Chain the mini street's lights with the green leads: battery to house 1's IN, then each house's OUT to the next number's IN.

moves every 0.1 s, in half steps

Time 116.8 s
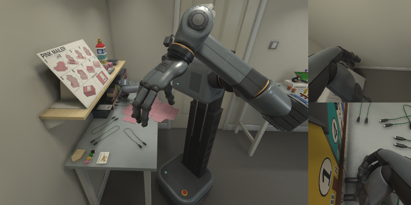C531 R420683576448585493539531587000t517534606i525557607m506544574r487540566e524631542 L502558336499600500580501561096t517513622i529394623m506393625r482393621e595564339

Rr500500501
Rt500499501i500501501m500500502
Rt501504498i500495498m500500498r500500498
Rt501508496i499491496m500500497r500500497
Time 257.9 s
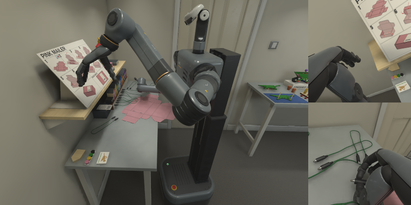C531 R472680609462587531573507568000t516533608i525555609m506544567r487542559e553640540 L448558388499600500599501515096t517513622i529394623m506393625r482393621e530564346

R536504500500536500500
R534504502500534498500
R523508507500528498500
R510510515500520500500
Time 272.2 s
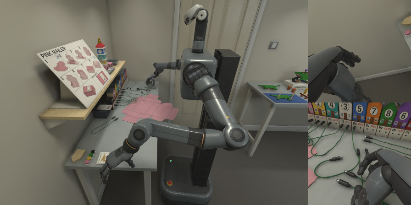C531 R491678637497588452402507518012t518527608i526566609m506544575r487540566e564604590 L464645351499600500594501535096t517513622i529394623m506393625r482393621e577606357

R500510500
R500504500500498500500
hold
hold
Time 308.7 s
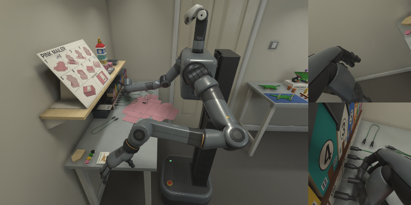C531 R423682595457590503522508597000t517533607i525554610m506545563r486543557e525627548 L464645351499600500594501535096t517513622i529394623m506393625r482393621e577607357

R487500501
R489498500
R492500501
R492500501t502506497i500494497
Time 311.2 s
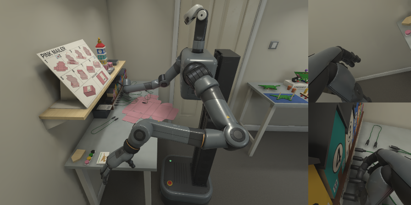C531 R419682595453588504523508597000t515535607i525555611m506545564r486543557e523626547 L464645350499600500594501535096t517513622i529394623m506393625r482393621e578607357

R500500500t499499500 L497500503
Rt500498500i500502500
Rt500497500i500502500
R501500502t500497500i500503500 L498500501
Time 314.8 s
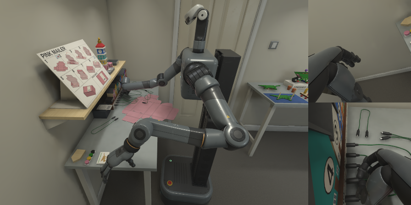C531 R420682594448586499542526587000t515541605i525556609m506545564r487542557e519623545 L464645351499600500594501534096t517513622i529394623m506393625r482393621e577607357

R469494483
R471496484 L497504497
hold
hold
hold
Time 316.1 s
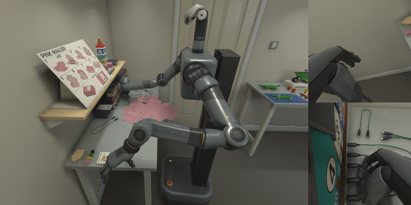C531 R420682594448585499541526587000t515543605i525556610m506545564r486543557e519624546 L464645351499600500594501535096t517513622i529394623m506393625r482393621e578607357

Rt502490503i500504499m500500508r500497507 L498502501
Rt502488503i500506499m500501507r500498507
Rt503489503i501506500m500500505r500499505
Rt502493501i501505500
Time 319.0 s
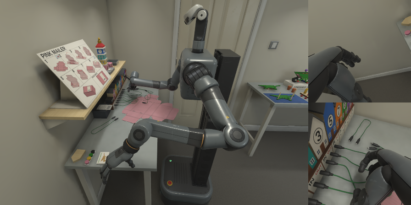C531 R440670590459590488517521596024t517519608i526574609m506544575r487540567e543635550 L464645351499600500594501535096t517513622i529394623m506393625r482393621e577607357

R522504486503466488500t500493503i500507503
R522502484504464490500t500497502i500502500
R521502482506464489500t500493507i500507507
R521502482508466488500t500491511i501510513
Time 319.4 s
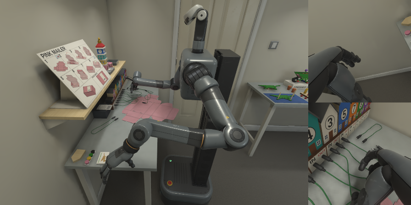C531 R445670586471594482493516598033t517513611i527580612m506544575r487540567e550635554 L464645351499600500594501535096t517513622i529394623m506393625r482393621e577607357

R521502482506464489500t500486512i501515513
R522502484507464491500t500485508i501515507
R523504484509466490500t500483501i501512502
R523502482509466492500i501509499
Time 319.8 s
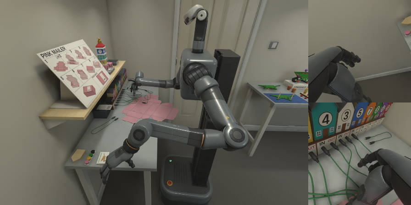C531 R450671582482597482471512595058t517496624i528598625m506544575r487540567e556635557 L464645351499600500594501535096t517513622i529394623m506393625r482393621e577607357

R523502482509466492500e532490523
R523502484509466492500i500503499
R523504482510466493500
R524504481510466493500
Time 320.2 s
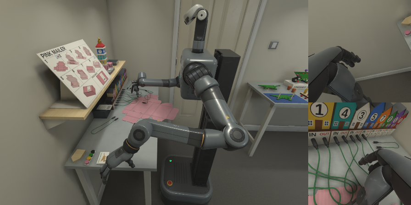C531 R456672578493599487446507584071t517488622i529606624m506544575r487540567e563633561 L464645351499600500594501535096t517513622i529394623m506393625r482393621e577607357

R524502481511464495500
R525502483511466495500
R523504484511468495500
R521504482512470497500
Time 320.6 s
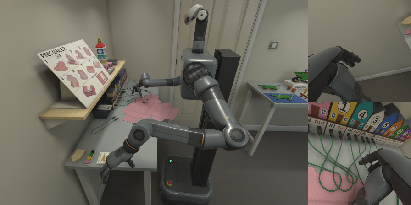C531 R461673574499600495427502568071t517488622i529606623m506544575r487540567e570631565 L464645351499600500594501535096t517513622i529394623m506393625r482393621e577607357

R515502485508476499500
R509502492506484498500
R505500496
R502500499500498500500
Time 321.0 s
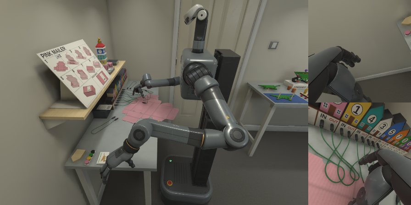C531 R464673572501600501419500558071t517488622i529606623m506544575r487540567e574629567 L464645351499600500594501535096t517513622i529394623m506393625r482393621e577607357

hold
hold
hold
hold
B500500504
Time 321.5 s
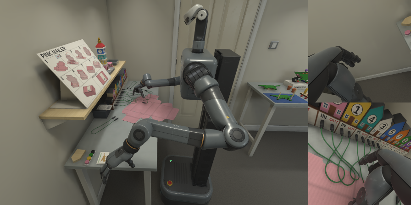C531 R464673572500600500418500558071t517488622i529606623m506544575r487540567e574629567 L464645351499600500594501535096t517513622i529394623m506393625r482393621e577607357

B500500513
B500500526
B500500538
L501500497 B500500548
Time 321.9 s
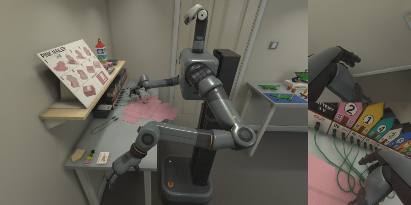C531 R456673563500600500414500551071t517488622i529606623m506544575r487540567e568629567 L474645342499600500591501542096t517513622i529394623m506393625r482393621e584607358

R499500496 B500500556
L502500499 B500500564
L502500499 B500500570
B500500576
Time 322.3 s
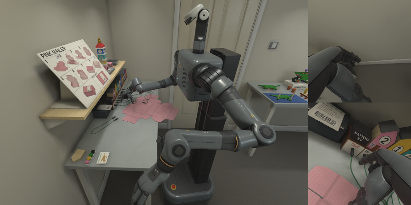C531 R440673537500600500406500534071t517488622i529606623m506544575r487540567e550629563 L500645325499600499581501559096t517513622i529394623m506393625r482393621e605607361

L502500500 B500500579
L502500500 B500500581
B500500580
R500500500 B500500578
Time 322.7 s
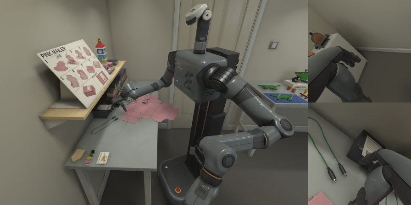C531 R427673503500600500401500511071t517488622i529606623m506544575r487540567e528629554 L536645311499600499565501576096t517513622i529394623m506393625r482393621e629607371

B500500574
B500500568
B500500561
B500500552
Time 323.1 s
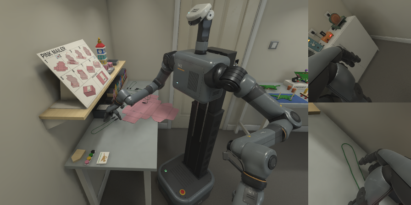C531 R424673473500600500400500491071t517488622i529606623m506544575r487540567e512629543 L568645306499600499549501587096t517513622i529394623m506393625r482393621e648607384

R499500502 B500500542
L497500501 B500500531
B500500520
R500500504
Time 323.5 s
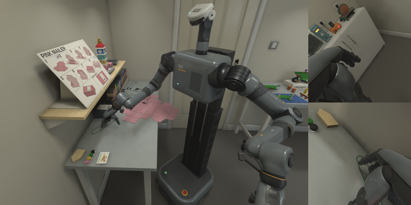C531 R424673460500600500402500483071t517488622i529606623m506544575r487540567e504629536 L582645306500600499541501591096t517513622i529394623m506393625r482393621e656607391

L496498498
hold
hold
hold
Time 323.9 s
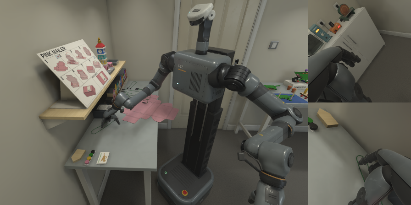C531 R424673461500600500401500483071t517488622i529606623m506544575r487540567e505629536 L581645306500600499541501591096t517513622i529394623m506393625r482393621e656607391

hold
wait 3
R501500509500502500500
R499500517
R498500525500504500500
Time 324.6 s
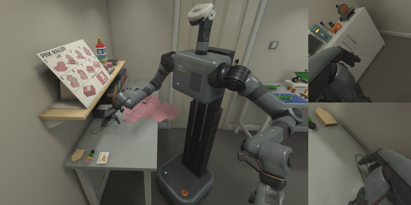C531 R424673463500600500401500484071t517488622i529606623m506544575r487540567e505629537 L581645305500600499541501591096t517513622i529394623m506393625r482393621e656607391

R499500530500504500500
R499500528500504500500
R500500522500504500500
hold
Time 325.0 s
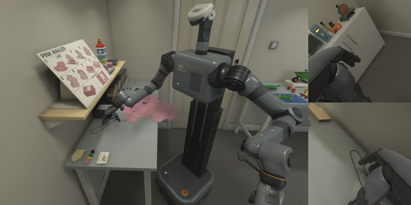C531 R424673469500600500401500487071t517488622i529606623m506544575r487540567e508628540 L581645306500600499541501591096t517513622i529394623m506393625r482393621e656607391

R499500502
hold
hold
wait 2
Rt509502501i500503499m500500502
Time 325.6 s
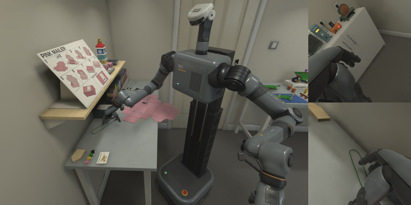C531 R423673469500600500401500487071t517488622i529606623m506544575r487540567e508628540 L581645306500600499541501591096t517513622i529394623m506393625r482393621e656607391

Rt538527501i501512494m500504520r500499510
Rt558558488i503526484m500538548r500515539
Rt549583467i504531476m500591535r496560551
Rt509587454i503524481m500598506r491600519
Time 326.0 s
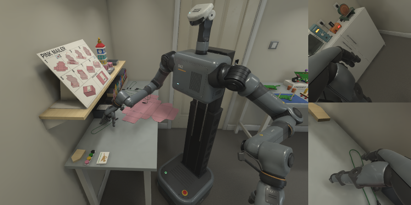C531 R423673469500600500401500487049t577540611i531628611m506582625r486556608e508628540 L581645306500600499541501591096t517513622i529394623m506393625r482393621e656607391

Rt485561465r492588489
Rt485527484m500523485
Rt490508497i500499500m500502498r499511490
Rt492498507i499493507m500466517r501487510
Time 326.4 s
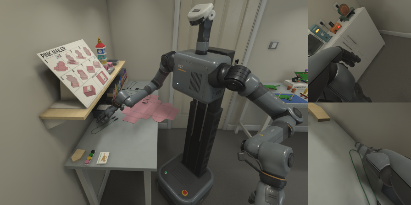C531 R423673469500600500401500487029t566598577i533640601m506647608r478643599e508628540 L581645306500600499541501591096t517513622i529394623m506393625r482393621e656607391

Rt487490514i498485513m500413507r506436521
Rt480483516i498478515m500401463r509401490
Rt478485510i498485510m500436443r506416449
Rt483489504i499489506m500479456
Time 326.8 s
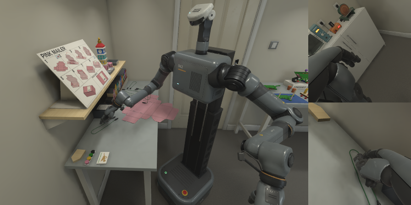C531 R423673469500600500401500487000t545584593i530619616m506542584r487543593e508628540 L581645306500600499541501591096t517513622i529394623m506393625r482393621e656607391

Rt492495501i499491504m500498485
Rt497496502m500500493
Rt498498502r500501495
R494504500t498499500
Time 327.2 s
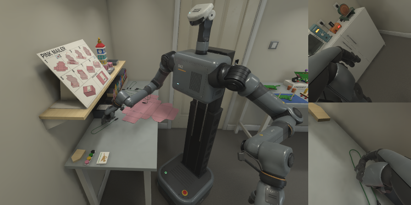C531 R423673469500600500401500487000t536578595i530610620m506540566r487536563e508628540 L581645306500600499541501591096t517513622i529394623m506393625r482393621e656607391

R486508498r500501497
R474516496
R463522496
R461528495
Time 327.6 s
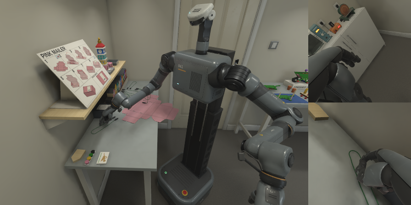C531 R418676468500600500401500487000t535578594i530610620m506541565r487537560e505629537 L581645306500600499541501591096t517513622i529394623m506393625r482393621e656607391

R464528494
R476528496
R487528499499500502500
R497526501
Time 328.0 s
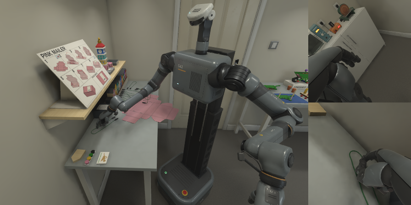C531 R412683467500600500401500487000t535578594i530610620m506541565r487537560e502629534 L581645306500600499541501591096t517513622i529394623m506393625r482393621e656607391

R500522500
R500516500
R500510500
R500506500
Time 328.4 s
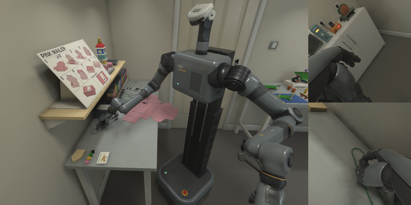C531 R412686467500600500401500487000t535578594i530610620m506541565r487537560e502630533 L581645306500600499541501591096t517513622i529394623m506393625r482393621e656607391

hold
hold
hold
R500502500
R499500497
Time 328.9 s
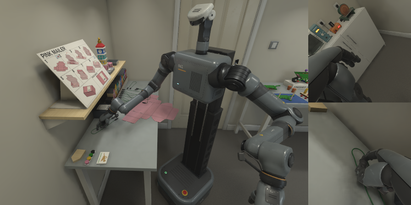C531 R412686467499600500401499487000t535578594i530610620m506541565r487537560e503630533 L581645306500600499541501591096t517513622i529394623m506393625r482393621e656607391

R497500490
R496498483
R495498476
R494500474i500500501
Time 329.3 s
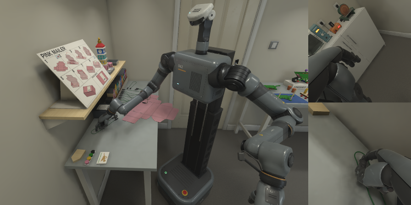C531 R411686463500600500401500487000t535578594i530610620m506541565r487537560e501631530 L581645306500600499541501591096t517513622i529394623m506393625r482393621e656607391

R495500470
R498500467
R504500465i500501499
R510500461e491504479
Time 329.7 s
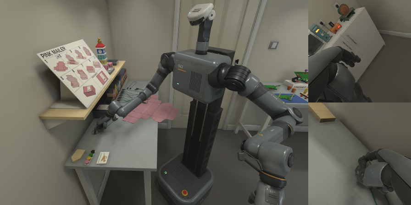C531 R411686456500600500401500487000t535578594i530611621m506541565r487537560e499632525 L581645306500600499541501591096t517513622i529394623m506393625r482393621e656607391

R516500457e493504480
R520500456i500499500
R524500458
R528500458
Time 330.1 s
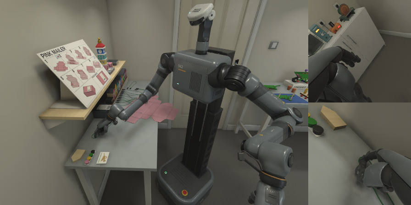C531 R415686448500600500401500487000t535578594i530610620m506541565r487537560e498633520 L581645306500600499541501591096t517513622i529394623m506393625r482393621e656607391

R532500459
R536500459
R538500459
R540500460
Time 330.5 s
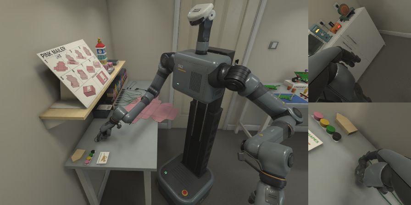C531 R424686438500600500401500487000t535578594i530610620m506541565r487537560e501636516 L581645306500600499541501591096t517513622i529394623m506393625r482393621e656607391

R543500464
R546500467
R548500472
R550500477e516506498
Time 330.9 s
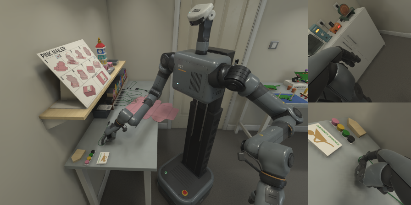C531 R434686431500600500401500487000t535578594i530610620m506541565r487537560e504638512 L581645306500600499541501591096t517513622i529394623m506393625r482393621e656607391

R551500480
R553500483
R551500482
R545500484
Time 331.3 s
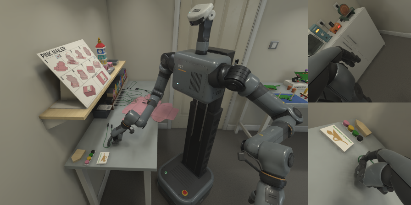C531 R444685427500600500401500487000t535578594i530610620m506541565r487537560e509639512 L581645306500600499541501591096t517513622i529394623m506393625r482393621e656607391

R536502487
R523502492
R510500496
hold
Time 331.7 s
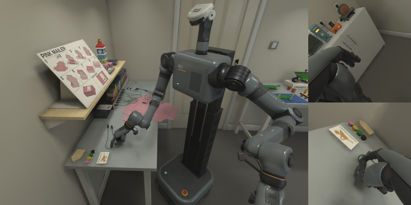C531 R449686426500600500401500487000t535578594i530610620m506541565r487537560e511640511 L581645306500600499541501591096t517513622i529394623m506393625r482393621e656607391

R500500500
Ri500499501
R502500501
R508502497
R518502492
R534502486
